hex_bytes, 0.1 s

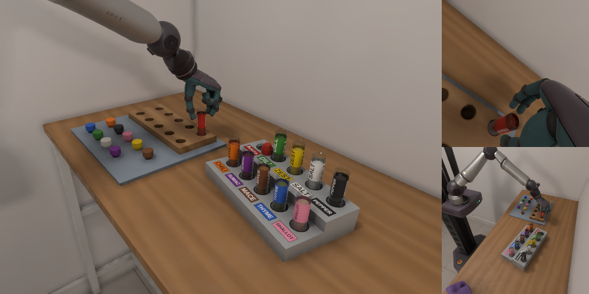R -47 339 812, 0 100 0, 78 0 63, 42, tips 15 19 125, 24 76 126, 6 75 126, -10 40 60, -22 40 54. Base. Camera 435, 1 48 88, 100 -2 0

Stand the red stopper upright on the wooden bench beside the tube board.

800800800800800800899800810801800800800800800800800800800800800800800800800
